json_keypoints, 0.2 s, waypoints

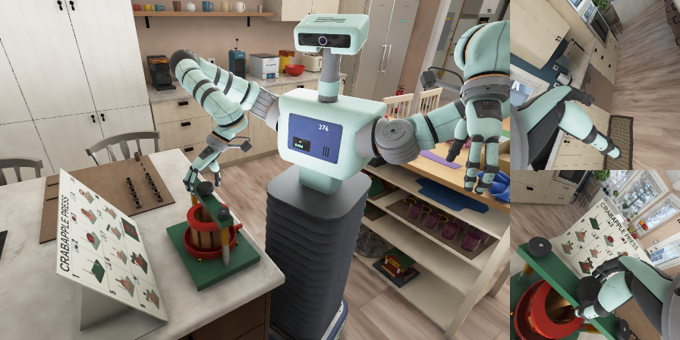R 427 -133 227, -1 0 -100, 96 -29 -1, 58, tips 13 4 104, 18 75 106, 3 74 106. L 312 392 422, 0 0 -100, -91 -42 0, 81, tips 13 10 103, 18 -89 104, 3 -90 105. Base. Camera 836 380 644, -67 -55 -49, -64 77 1
{"right": {"points": [427.7, -133.1, 347.0, 389.4, -121.7, 227.3, 464.4, -144.5, 226.8], "thumb": [12.7, 3.5, 104.5], "index": [18.0, 74.6, 105.5], "middle": [3.2, 74.5, 105.5]}, "left": {"points": [311.7, 392.1, 542.4, 265.9, 370.6, 422.6, 357.3, 412.6, 422.3], "thumb": [12.7, 10.3, 103.3], "index": [17.8, -89.0, 104.3], "middle": [3.4, -89.5, 105.2]}, "base": [0.0, 0.0, 0.000]}

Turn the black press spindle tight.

{"right": {"points": [427.4, -133.5, 347.1, 394.5, -123.7, 227.3, 458.7, -143.2, 226.9], "thumb": [12.7, 8.4, 104.5], "index": [18.0, 64.6, 105.5], "middle": [3.2, 69.5, 105.5]}, "left": {"points": [311.6, 392.0, 542.5, 265.7, 370.5, 422.7, 357.1, 412.5, 422.4]}}
